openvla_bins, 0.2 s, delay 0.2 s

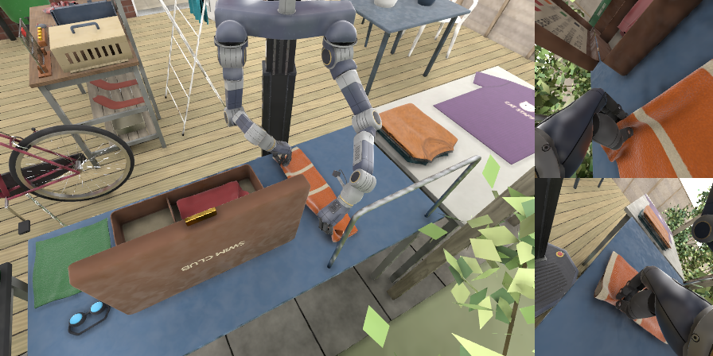R 64 -77 1292, 7 69 72, 89 -37 26, 0, tips 15 39 125, 22 53 126, 4 52 126, -13 46 122, -28 49 109. L 221 186 1096, 1 71 70, 89 -33 32, 1, tips 15 -29 123, 21 -45 124, 4 -45 124, -13 -47 122, -28 -49 109. Base. Camera 1806, 2 -61 -79

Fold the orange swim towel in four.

127 128 128 128 128 128 0 128 128 128 128 128 128 128 128 128 128 128 128 128 128 128 127 128 128 128 128 128 0 128 128 128 128 128 128 128 128 128 128 128 128 128 128 128 128 128 128
